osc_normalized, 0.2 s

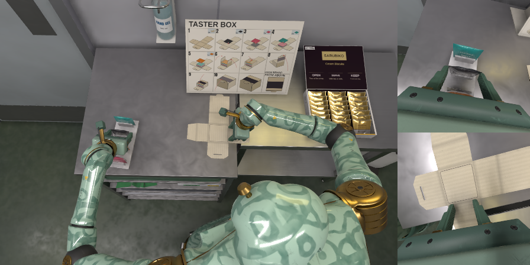R 450 -120 866, 11 23 -97, 91 -41 1, 42. L 576 285 918, 60 -31 -74, -47 -88 -1, 70. Base. Camera 117 144 1934, 33 -12 -93, -35 -94 0

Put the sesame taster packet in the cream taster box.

[0.000, 0.092, -0.002, 0.000, 0.000, 0.000, 0.24, 0.000, 0.000, 0.000, 0.000, 0.000, 0.000, -0.22, 0.000, 0.000, 0.000]
